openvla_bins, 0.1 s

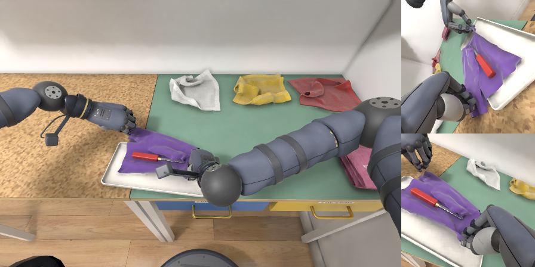R -31 117 551, -30 57 76, 6 -78 62, 0, tips 14 40 125, 21 50 125, 4 48 126, -13 47 122, -28 49 109. L -241 -8 635, 11 29 95, -98 -11 15, 0, tips 14 -42 124, 21 -52 126, 4 -50 125, -12 -51 122, -27 -53 109. Base. Head 5 52. Camera 1347, 0 -62 -79

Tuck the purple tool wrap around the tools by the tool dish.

128 128 128 128 128 128 0 128 128 128 128 128 128 128 128 128 128 128 128 128 128 128 137 130 127 126 127 129 57 128 136 128 128 120 128 128 122 128 128 122 128 128 121 128 128 128 128 128 128
